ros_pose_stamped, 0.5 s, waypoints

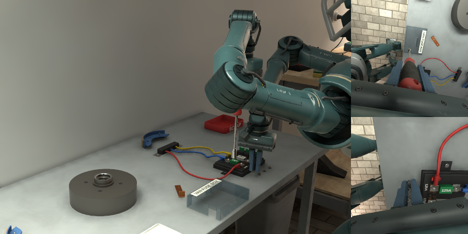R 322 44 37, 0 0 -100, 98 21 0, 9. L 291 244 311, 0 0 -100, 99 -12 0, 34. Base. Camera -286 1294 652, 57 -76 -31, -80 -60 2
right_pose: {position: {x: 0.3223, y: 0.0442, z: 0.0367}, orientation: {x: -0.628, y: -0.778, z: 0.001, w: 0.001}}
right_gripper: {position: 0.0091}
left_pose: {position: {x: 0.2912, y: 0.2439, z: 0.3108}, orientation: {x: -0.750, y: -0.662, z: -0.001, w: 0.002}}
left_gripper: {position: 0.0336}
base: {forward: 0.0000, left: 0.0000, turn_left: 0.000}

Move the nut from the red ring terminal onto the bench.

right_pose: {position: {x: 0.3215, y: 0.0450, z: 0.0142}, orientation: {x: -0.628, y: -0.778, z: 0.000, w: 0.002}}
right_gripper: {position: 0.0241}
left_pose: {position: {x: 0.2910, y: 0.2439, z: 0.3111}, orientation: {x: -0.750, y: -0.662, z: -0.001, w: 0.002}}
left_gripper: {position: 0.0000}
base: {forward: 0.0002, left: -0.0001, turn_left: 0.000}
